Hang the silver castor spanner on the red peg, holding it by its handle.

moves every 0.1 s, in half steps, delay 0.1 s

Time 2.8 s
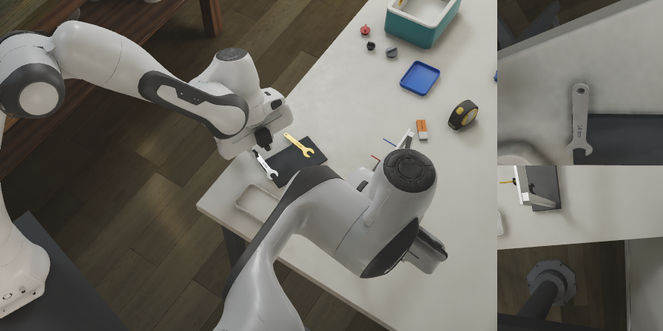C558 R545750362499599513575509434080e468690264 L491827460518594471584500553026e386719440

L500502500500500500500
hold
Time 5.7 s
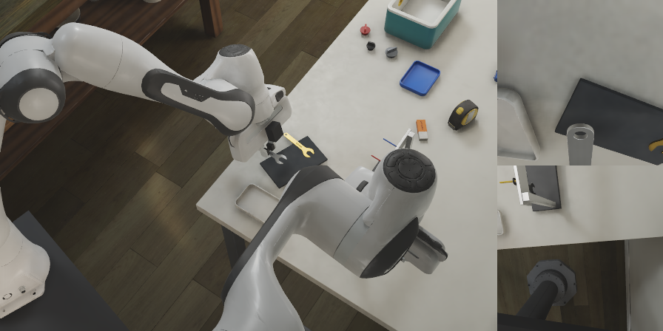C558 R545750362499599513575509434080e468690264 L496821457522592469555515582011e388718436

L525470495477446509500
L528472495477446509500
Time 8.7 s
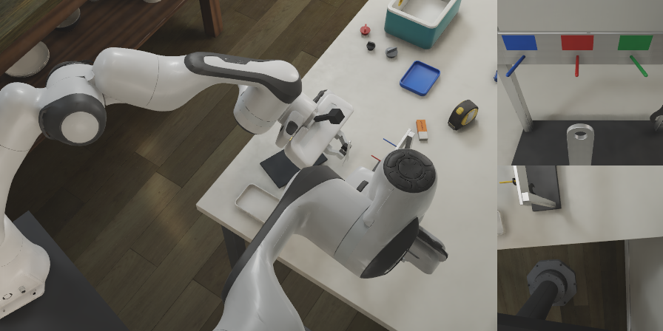C558 R545750362499599513575509434080e468690264 L541806444575538446442500419011e403738436

L508502496
L516504491500498500500
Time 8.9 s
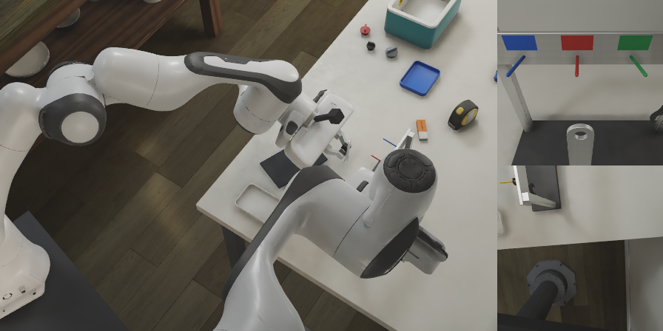C558 R545750362499599513575509434080e468690264 L541806444575538446441500419011e403738436

L524508482
L530508481
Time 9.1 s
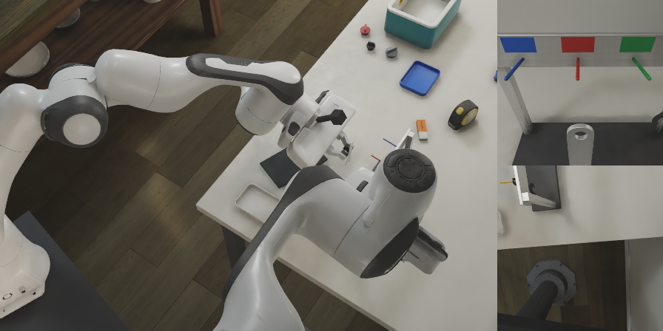C558 R545751362499599513575509434080e468690264 L543806443575539446442500419011e404740435

L531508480
L526506484500500500500
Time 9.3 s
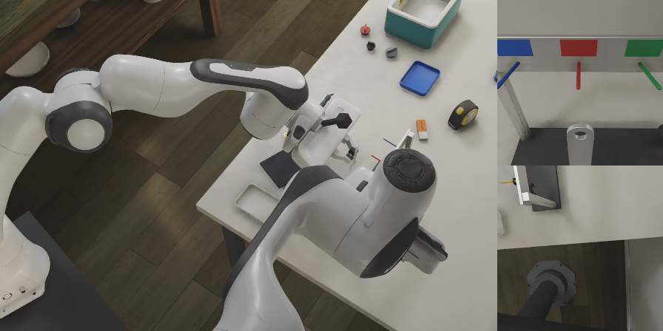C558 R545750362499599513575509434080e468690264 L546807441575539446442500419011e406742434

L518504488
L513502492
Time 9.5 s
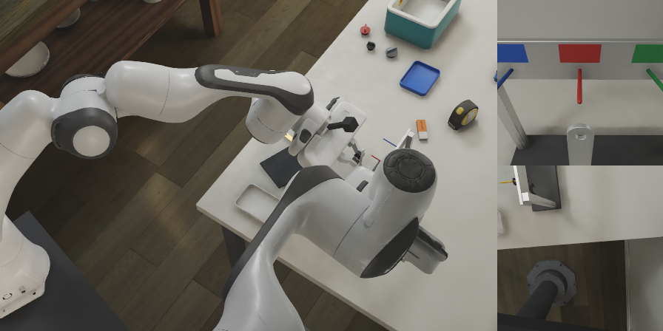C558 R545750362499599513575509434080e468690264 L549808439575539446442500419011e408745432

hold
hold
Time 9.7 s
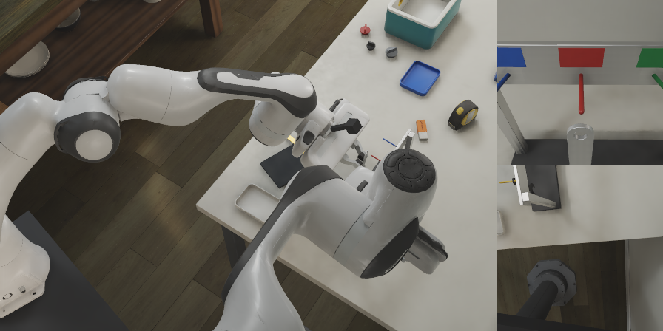C558 R545750362499599513575509434080e468690264 L550808438575539446442500419011e409747432

hold
hold
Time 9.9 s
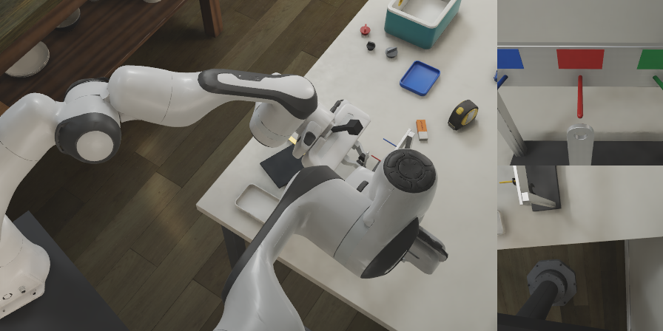C558 R545750362499599513575509434080e468690264 L551808438575539446442500419011e409747431

hold
L501500498
L505500496
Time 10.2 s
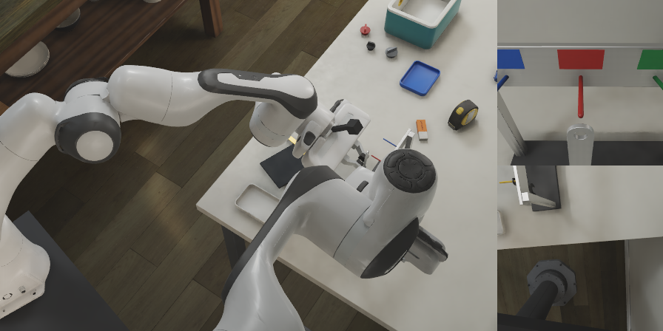C558 R545750362499599513575509434080e468690264 L551808438575539446442500419011e409747432

L509502494
L511502491
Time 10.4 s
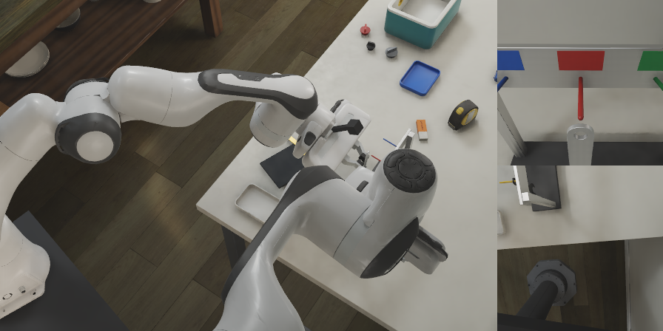C558 R545750362499599513575509434080e468690264 L551808438575539446442500419011e409747431

L512502489
L516502487
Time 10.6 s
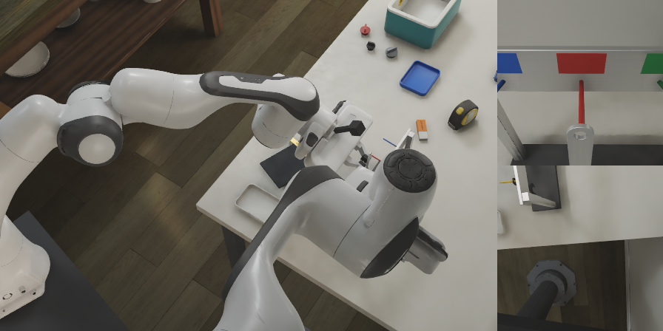C558 R545750362499599513575509434080e468690264 L552808437575539446442500419011e410749431

L519506486
L519504486
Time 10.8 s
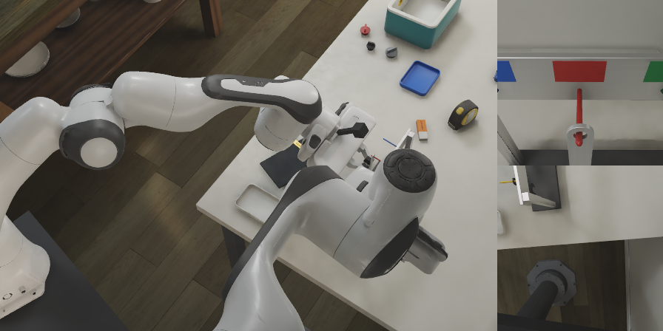C558 R545750362499599513575509434080e468690264 L554809435575539446442500419011e411751429

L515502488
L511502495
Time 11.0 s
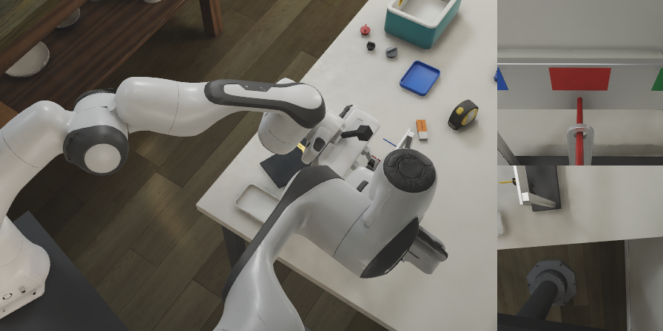C558 R545751362499599513575509434080e468690264 L556809434575539446442500419011e413753428

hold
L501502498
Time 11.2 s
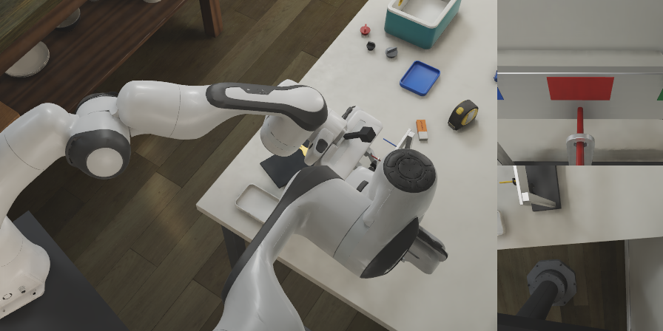C558 R545750362499599513575509434080e468690264 L557809433575539446442500419011e413755427

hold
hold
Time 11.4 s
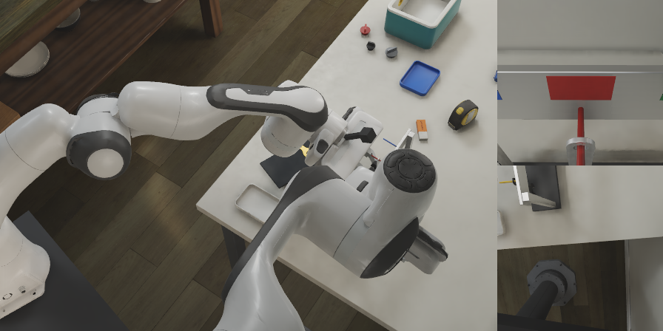C558 R545750362499599513575509434080e468690264 L557809433575539446442500419011e413755427

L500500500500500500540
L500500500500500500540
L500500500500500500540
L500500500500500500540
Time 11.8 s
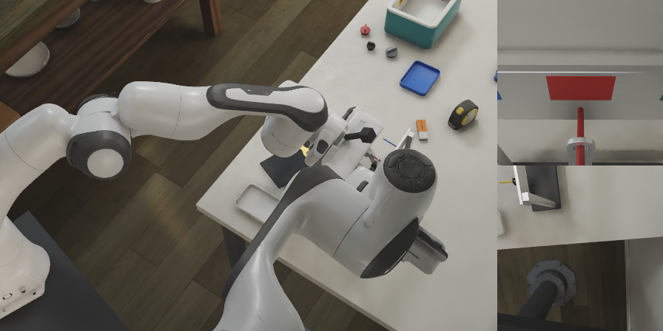C558 R545750362499599513575509434080e468690264 L557809433575539446442500419011e413755427

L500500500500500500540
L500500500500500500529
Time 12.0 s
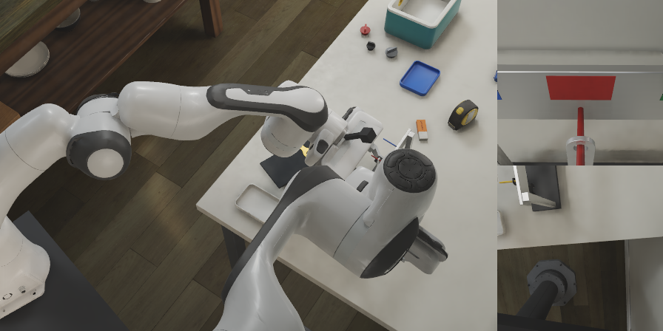C558 R545750362499599513575509434080e468690264 L557810433575539446442500419051e413755427

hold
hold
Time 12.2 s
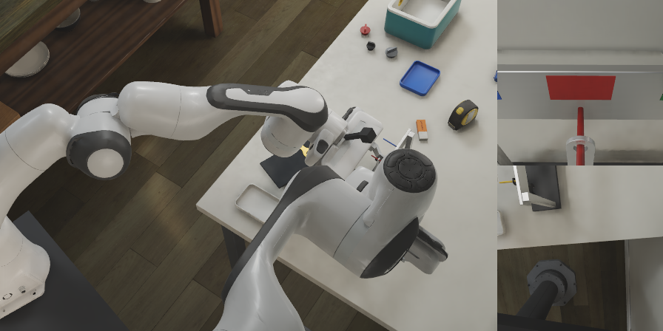C558 R545750362499599513575509434080e468690264 L557810433575539446442500419051e413755427

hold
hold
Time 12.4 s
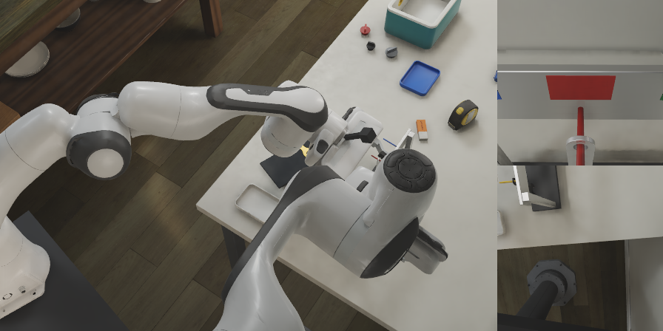C558 R545750362499599513575509434080e468690264 L557810433575539446442500419080e413755427

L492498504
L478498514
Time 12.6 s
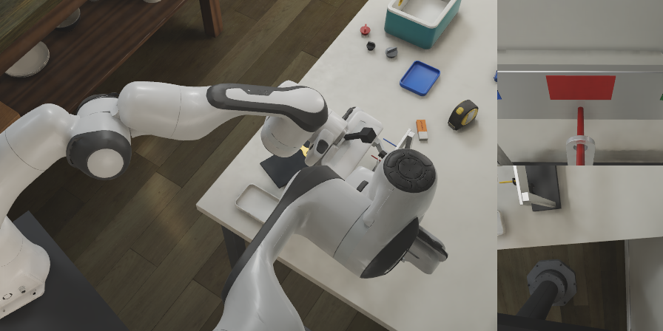C558 R545750362499599513575509434080e468690264 L557810433575539446442500419080e413755427

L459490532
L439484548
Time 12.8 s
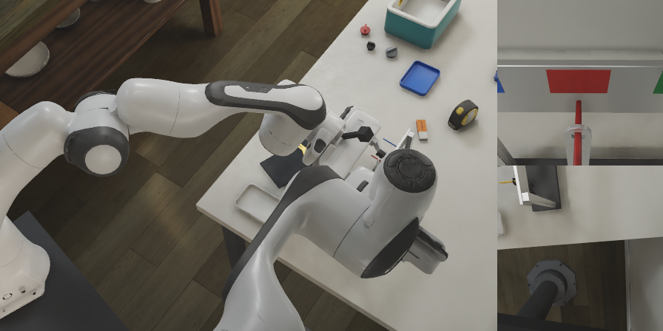C558 R545751362499599513575509434080e468690264 L555809434575538446442500419080e412752429

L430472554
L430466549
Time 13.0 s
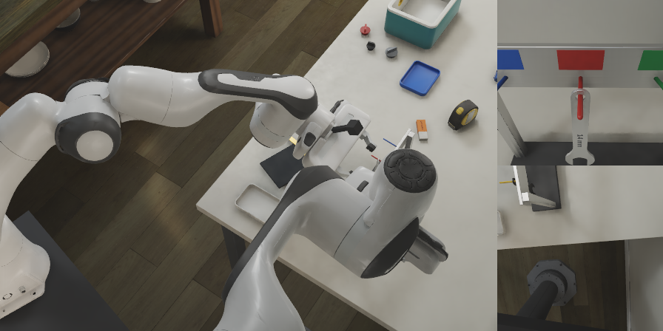C558 R545751362499599513575509434080e468690264 L549808439576538447442500418080e408745433

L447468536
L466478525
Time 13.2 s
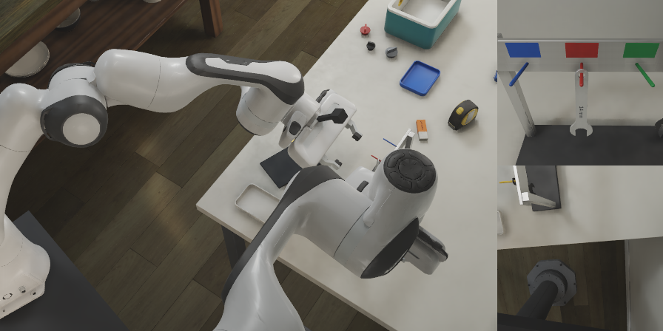C558 R545751362499599513575509434080e468690264 L541804445576538447443500418080e403737436

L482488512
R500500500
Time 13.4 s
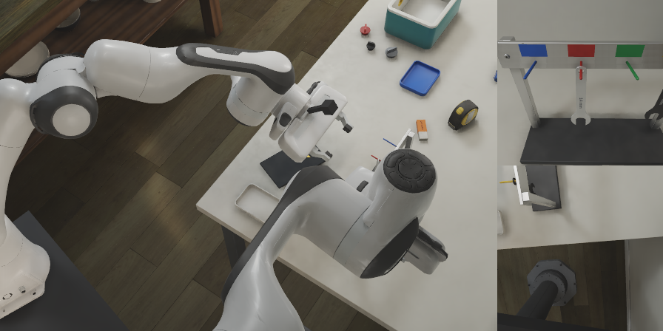C558 R545750362499599513575509434080e468690264 L537801448576538447442500418080e400733437

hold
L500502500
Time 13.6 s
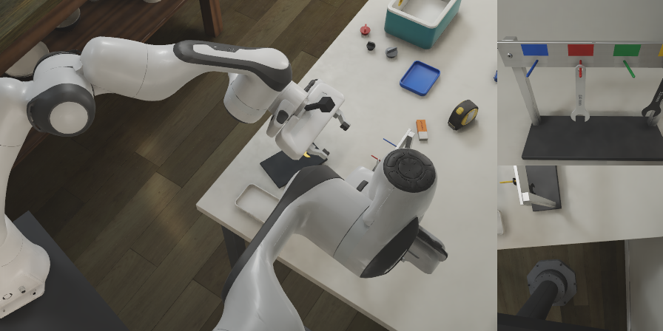C558 R545750362499599513575509434080e468690264 L536800448575538447442500418080e399732438

hold
hold
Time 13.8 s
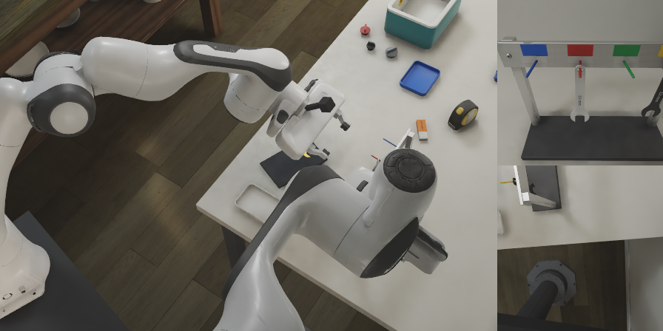C558 R545750362499599513575509434080e468690264 L536801448575539446442500419080e399733438

hold
hold
